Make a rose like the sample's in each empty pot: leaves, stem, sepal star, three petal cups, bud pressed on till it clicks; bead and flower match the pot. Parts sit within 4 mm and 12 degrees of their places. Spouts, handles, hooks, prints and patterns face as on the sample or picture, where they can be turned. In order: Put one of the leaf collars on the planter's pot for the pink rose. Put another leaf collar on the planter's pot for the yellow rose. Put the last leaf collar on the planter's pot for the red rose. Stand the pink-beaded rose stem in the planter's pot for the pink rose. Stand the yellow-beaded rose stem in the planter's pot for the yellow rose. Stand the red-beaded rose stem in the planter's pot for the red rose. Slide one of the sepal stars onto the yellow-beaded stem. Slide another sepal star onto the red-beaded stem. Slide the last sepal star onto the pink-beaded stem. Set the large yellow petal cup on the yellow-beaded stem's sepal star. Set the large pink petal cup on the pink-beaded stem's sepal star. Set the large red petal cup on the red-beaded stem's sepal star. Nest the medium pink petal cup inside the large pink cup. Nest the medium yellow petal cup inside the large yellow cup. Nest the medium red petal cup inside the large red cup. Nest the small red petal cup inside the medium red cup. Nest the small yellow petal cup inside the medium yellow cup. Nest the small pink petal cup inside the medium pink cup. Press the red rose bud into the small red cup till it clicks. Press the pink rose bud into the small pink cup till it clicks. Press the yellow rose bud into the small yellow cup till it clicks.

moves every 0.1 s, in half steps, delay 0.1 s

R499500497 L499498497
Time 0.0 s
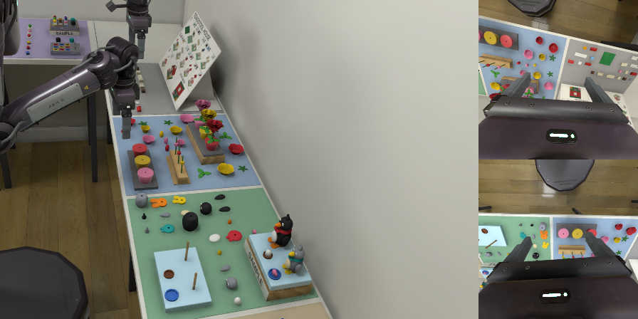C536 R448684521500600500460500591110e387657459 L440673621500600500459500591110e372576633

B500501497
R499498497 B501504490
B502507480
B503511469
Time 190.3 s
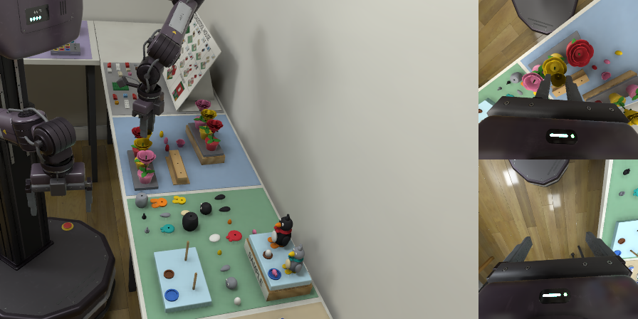C536 R427704451500600500597500526110e349670493 L462708549500600500534500594029e479618617

hold
hold
L497500501
hold
hold
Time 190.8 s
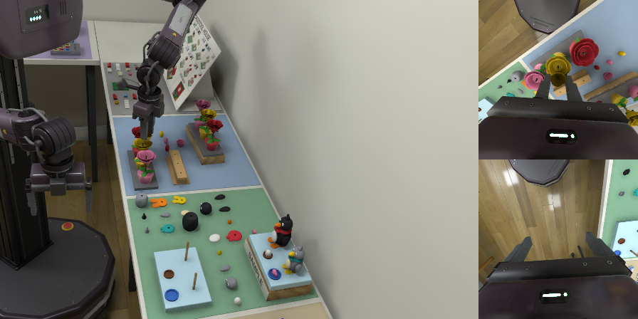C536 R427704451500600500597500526110e349670493 L462709548500600500533500595029e480619616

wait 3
L492500502
L483504504
L483506504
L487508501
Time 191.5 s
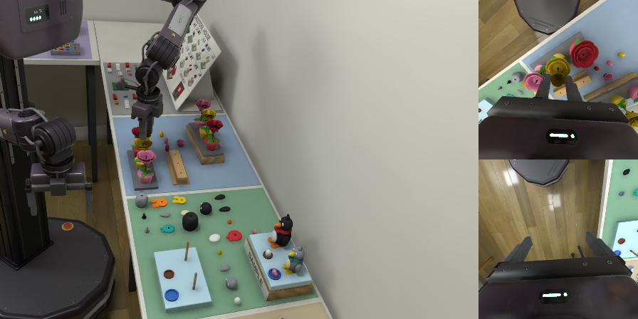C536 R427704451500600500597500526110e349670493 L461709548500600500533500595029e480619616

L493508500
L496508500
L497508501
L497508501
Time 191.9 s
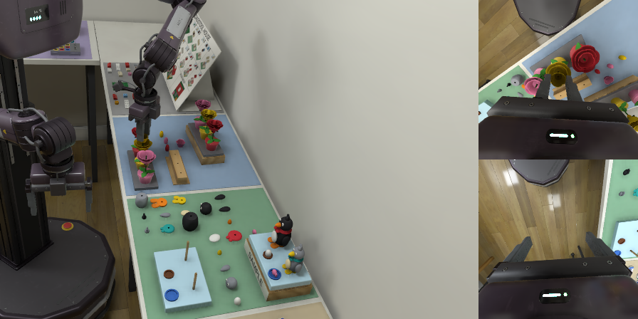C536 R427704451500600500597500526110e349670493 L459711548500600500533500595029e479621615

L499508502
L500508500
L498506499
hold
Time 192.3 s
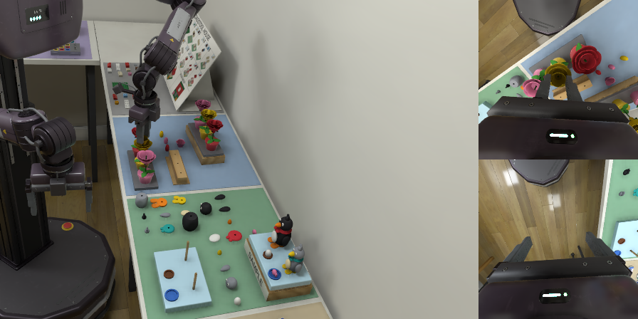C536 R427704451500600500597500526110e349670493 L459713548500600500533500595029e479621615

L497498501
hold
hold
hold
L499506502
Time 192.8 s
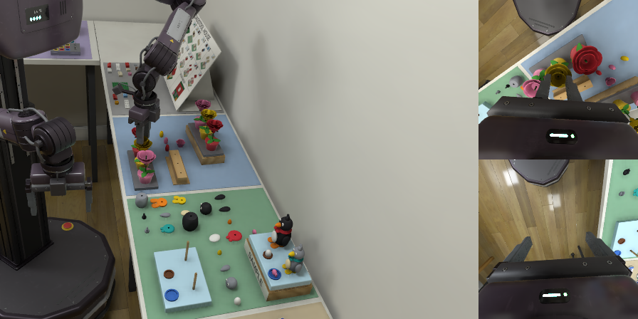C536 R427704451500600500597500526110e349670493 L459713548500600500533500595029e479621615

L500512504498500499510e500496500
L498510503498500499509e501496503
hold
hold
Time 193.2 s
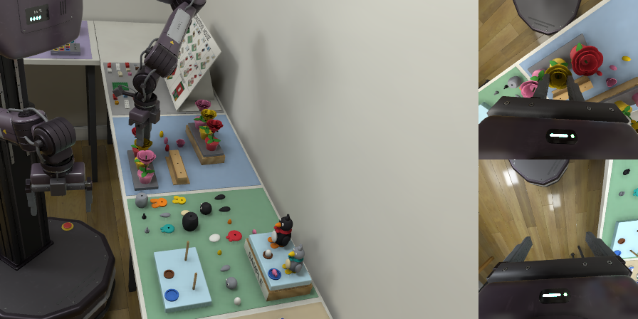C536 R427704451500600500597500526110e349670493 L459715549500600499533501595039e479621616

hold
hold
hold
hold
L503482507
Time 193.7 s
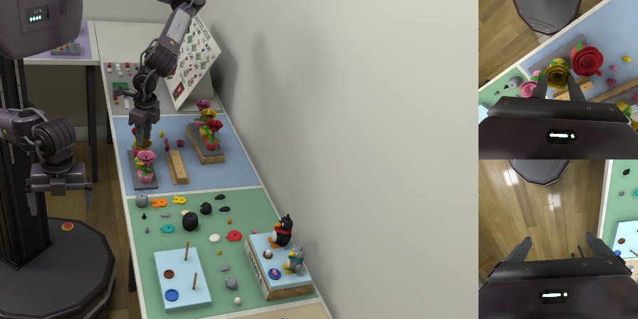C536 R427704451500600500597500526110e349670493 L459715549500600499533501595038e479621616

L508468517
L523474538
L538488560
L548502578500502500500
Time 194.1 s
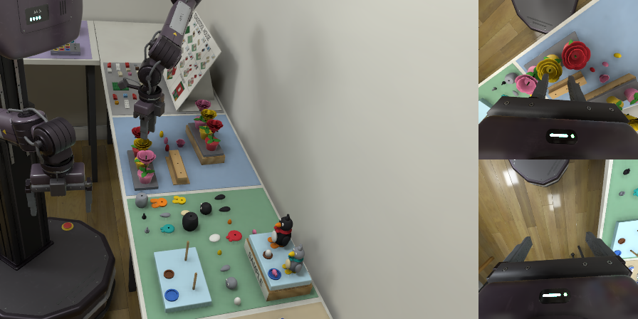C536 R427704451500600500597500526110e349670493 L463711555500600499533501595038e478617621

L553516588
L554532589
L552546583500502500500
L547558575
